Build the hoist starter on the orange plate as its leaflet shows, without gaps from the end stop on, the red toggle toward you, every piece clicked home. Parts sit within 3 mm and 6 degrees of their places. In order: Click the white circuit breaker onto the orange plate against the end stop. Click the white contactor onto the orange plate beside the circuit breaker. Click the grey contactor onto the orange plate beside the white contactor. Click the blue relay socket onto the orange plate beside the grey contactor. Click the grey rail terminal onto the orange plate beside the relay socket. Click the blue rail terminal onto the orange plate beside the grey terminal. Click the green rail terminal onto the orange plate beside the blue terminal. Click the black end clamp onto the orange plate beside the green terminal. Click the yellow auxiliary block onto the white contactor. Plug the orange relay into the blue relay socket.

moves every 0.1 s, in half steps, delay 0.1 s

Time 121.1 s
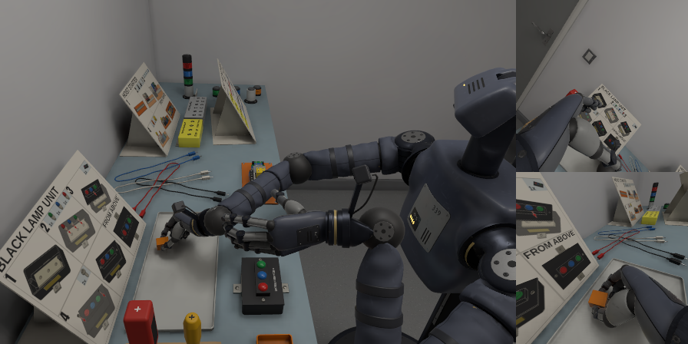C533 R443681436440577478465500594012t515527624i516564625m507544571r490540563l479540557e536641480 L503602377433517573573496568096t515512623i521394624m504394625r487393622l472396602e560660316

R509486520500462500500m500500497r500500497l500500498
R512486523499464498500m500500497r500500497l500500498
R515486524499464498500m500500497r500500497l500500498e519486572
R515486524499464498500e523482571
R518486525498462496500m500500497r500501498l500501498
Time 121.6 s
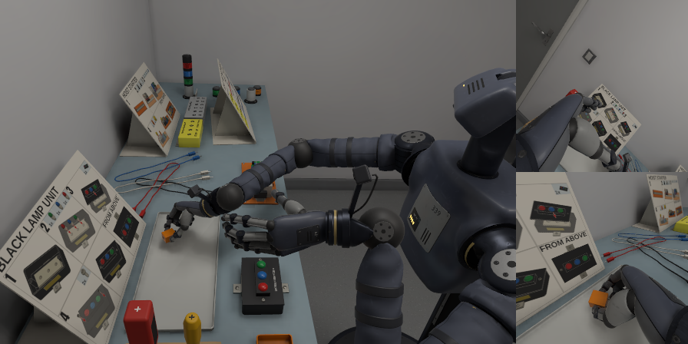C533 R447677441452577459435500576012t515527624i515564625m507544566r490540559l479540554e542638501 L503602377433517573573496568096t515512623i521394624m504394625r487393622l472396602e560660316

R522486525498462496500
R527484527499464498500
R530484528499464498500m500501498r500501498l500501498
R532486527501464497500
R536488528501464497500
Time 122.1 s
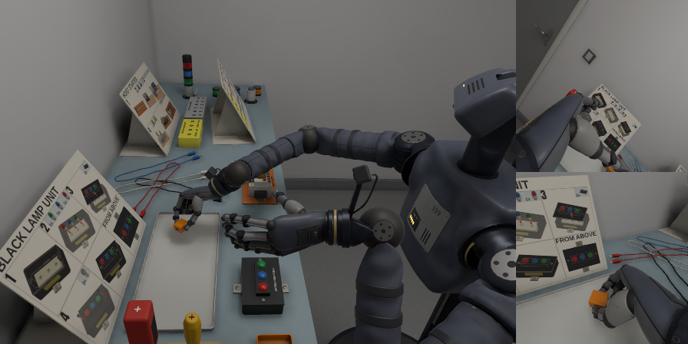C533 R455673448471578445413502549012t515527624i515564625m507545563r490542556l478542551e551635517 L503602377433517573573496568096t515512623i521394624m504394625r487393622l472396602e560660316

R543488527499462498500r499502499
R545488528499462498500e539476548
R547490527500464500500e537474543
R551494525500464500500e539486539
R553498526500462500500e540496535
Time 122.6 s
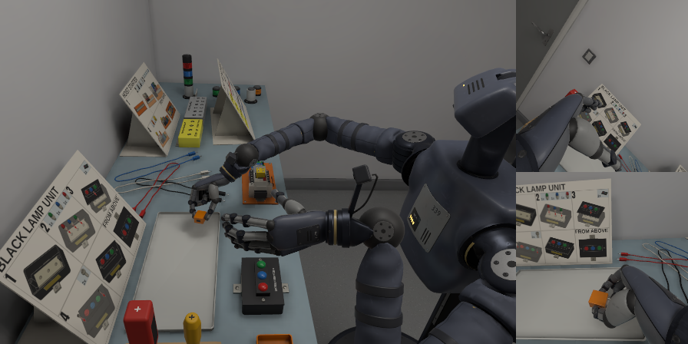C533 R469670455492578438401503516013t515527624i515564625m507545563r489543555l478542551e561630529 L503602377433517573573496568096t515512623i521394624m504394625r487393622l472396602e560660316

R555500526500462500500e538498531
R555502526500464500500
R555506526500464500500
R554510524498462501500
R552512523498462501500
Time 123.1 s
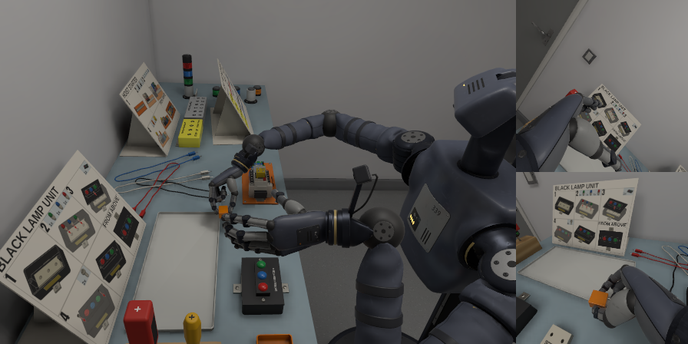C533 R485671462513578439402502481013t515527624i515564625m507545563r489543555l478542551e572631537 L503602377433517573573496568096t515512623i521394624m504394625r487393622l472396602e560660316

R550514524498462501500
R547516523498462501500
R542516521498462501500
R538516520497462499500
R532516518499464498500
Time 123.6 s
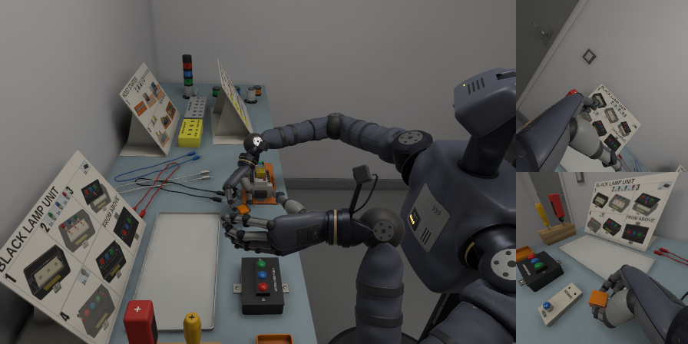C533 R498675468534577446415500448013t515527624i515564625m507545563r489543555l478542551e575634538 L503602377433517573573496568096t515512623i521394624m504394625r487393622l472396602e560660316

R529516516500466500500
R522512514500470500500
R516512512500474500500
R510512509500480500500
R506512504500488500500e489498494
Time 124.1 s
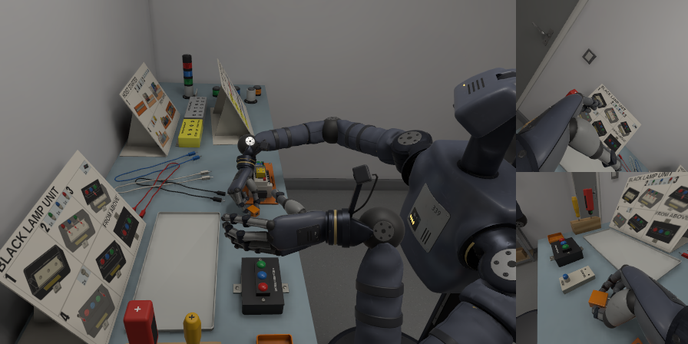C533 R504679472546577456432500427013t515527624i515564625m507545563r489543555l478542551e572637536 L503602377433517573573496568096t515512623i521394624m504394625r487393622l472396602e560660316

R503506501
R501502502502498499500
hold
hold
R499504498498502501500
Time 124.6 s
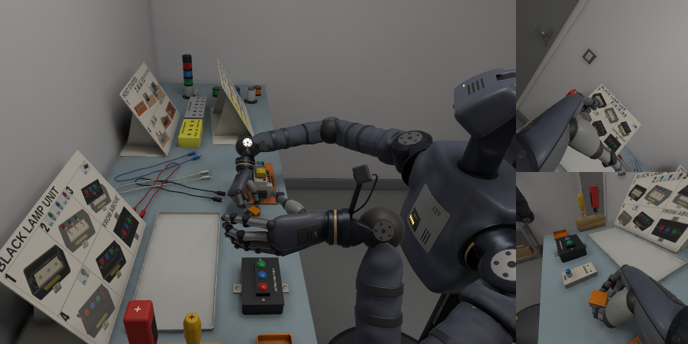C533 R505680473548577458434500425013t515527624i515564625m507545563r489543555l478542551e571636535 L503602377433517573573496568096t515512623i521394624m504394625r487393622l472396602e560660316

R499512498496502500500
R499516498
R499518498498500501500
R500514500498502501500
R500508500
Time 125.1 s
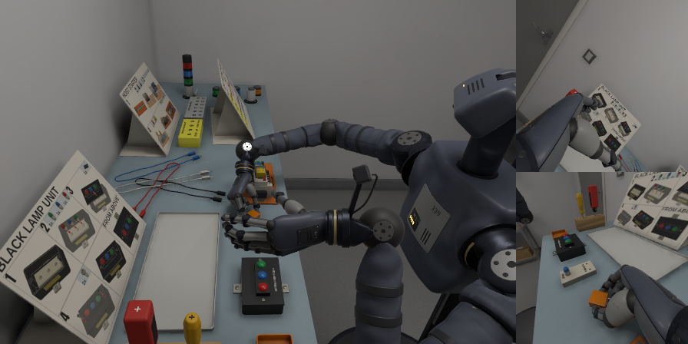C533 R504684472547576455433498426013t515527624i515564625m507545563r489543555l478542551e571638535 L503602377433517573573496568096t515512623i521394624m504394625r487393622l472396602e560660316

R500504500
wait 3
Rt501515496i502486495
Rt501505499i501495499
Rt500499500i500501500
Rt500498500i500502500
R502502499t500497500i500503500
Rt500496500i500504500
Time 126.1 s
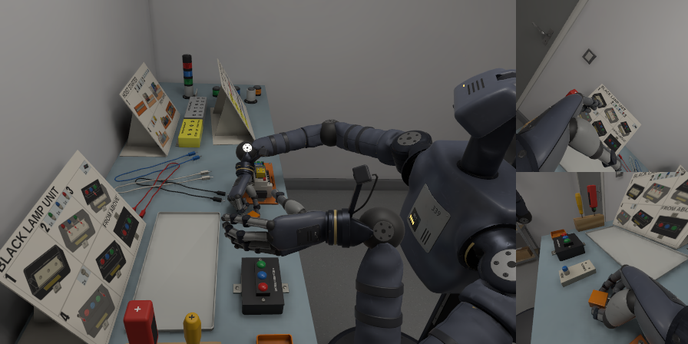C533 R504685472547576455432498426016t515525624i515567625m507545563r489543555l478542551e571639535 L503602377433517573573496568096t515512623i521394624m504394625r487393622l472396602e560660316

R500500500t500493500i500508500m500499505r500498504l501498504
Rt500496500i500506500m500499506l500499503
Rm500500506r500498506l501498505
Rm499500506l500499503
Rm499500505
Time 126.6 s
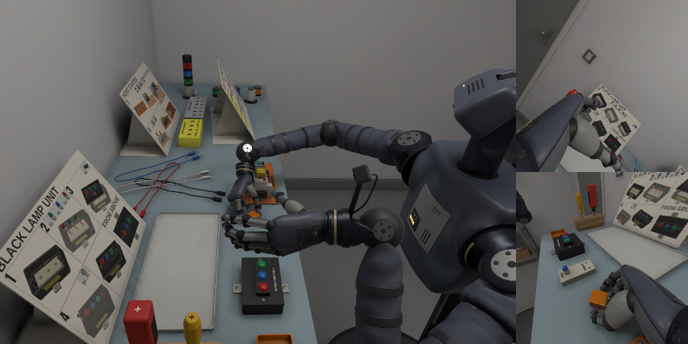C533 R504685472547576455432498426025t515519624i515574625m507544569r490541561l478540555e571639535 L503602377433517573573496568096t515512623i521394624m504394625r487393622l472396602e560660316

R500498500r500500502l500500502
R500494500m500500502r500500502l501500502
R502490499504500505500r500500502
R502486499509500509500r500500502l501500502
R501482497513500514500
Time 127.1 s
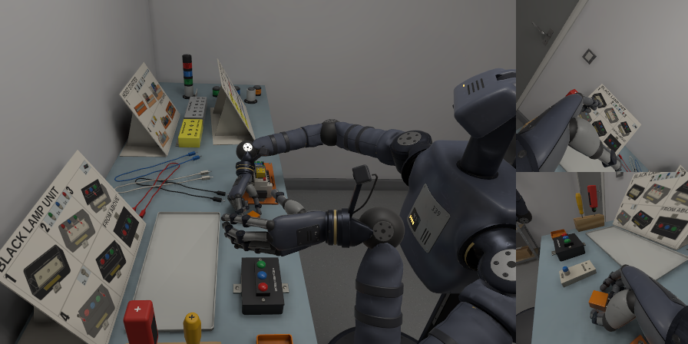C533 R504684472545578457432498426025t515519624i515575625m506544574r490541564l479539558e572637536 L503602377433517573573496568096t515512623i521394624m504394625r487393622l472396602e560660316

R502482495517500519500
R504482494521500523500
R504482494523500527500
R501484493523500527500
R500486491525500526500
